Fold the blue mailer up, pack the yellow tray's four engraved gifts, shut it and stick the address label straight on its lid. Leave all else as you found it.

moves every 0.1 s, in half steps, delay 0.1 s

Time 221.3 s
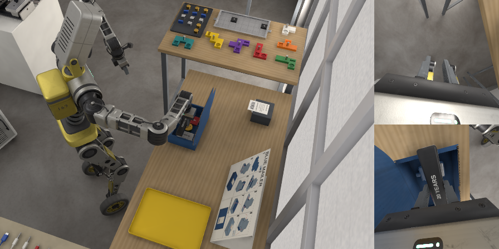C555 R507863514500600499406500534035e478791454 L420844584516598509551500414030e373772637

R511562519
R502578498
R500578496502502500500
R500560498
R500540498
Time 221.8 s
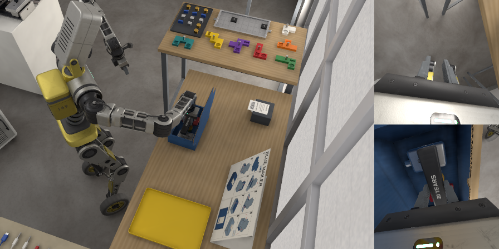C555 R509880519500600500406500535035e478800460 L420844584516598509551499414030e373772637

R500518500
R500506500500498500510
R500502500
R500502500500500500500
hold
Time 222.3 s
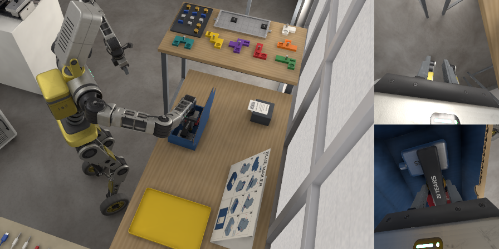C555 R509884519500600500406500534045e478801461 L420844584516598509551499414030e373772637

hold
hold
R500458500
R500418500
R500400500
R494406500500498500500
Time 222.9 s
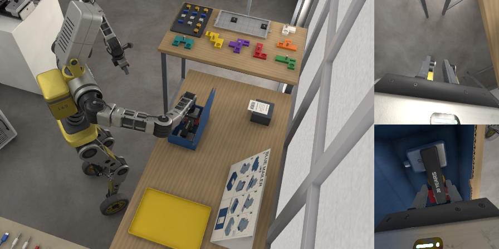C555 R509873519500600500406500534045e478795457 L420844584516598509551499414030e373772637

R464412505498490500500e497456480 Le500498500
R430418507496476500500e494456478
R414420508496448496500e492460478
R412422508494422494500
R415424510492410495500
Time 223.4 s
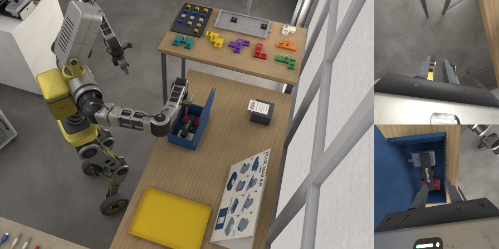C555 R494849521503600498400503506045e477784452 L420844584516598509551499414030e372772637

R415422512494408494500
R415422512495406492500
R415420512497406492500
R413420514499408492500e495456508
R413422514499410492500e495454512
